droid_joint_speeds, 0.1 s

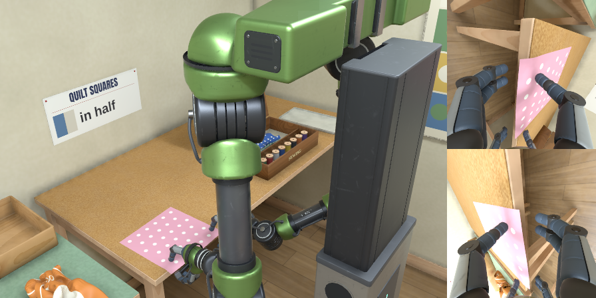R joints -43 -22 85 -111 -46 -57, 420 -100 1, 71 0 -71, -71 0 -71, 45, tips 0 -31 146, 12 31 146, -12 30 147. L joints -45 -21 84 -109 -48 -58, 420 90 1, 71 0 -71, 71 0 71, 45, tips 0 32 145, 12 -30 147, -12 -30 147. Torso joints 739. Base. Camera -373 752 965, 58 -66 -48, -76 -65 -4

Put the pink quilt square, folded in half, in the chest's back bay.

[0.12, 0.05, -0.02, -0.06, 0.11, 0.02, 0.64, 0.000, 0.000, 0.000, 0.000, 0.000, 0.000, 0.000, 0.000, 0.000, 0.11, 0.05, -0.03, -0.07, 0.09, 0.03, 0.64, 0.000, 0.000, 0.000, 0.000, 0.000, 0.000, 0.000, 0.000, 0.000, 0.000, 0.000, 0.000, 0.00]
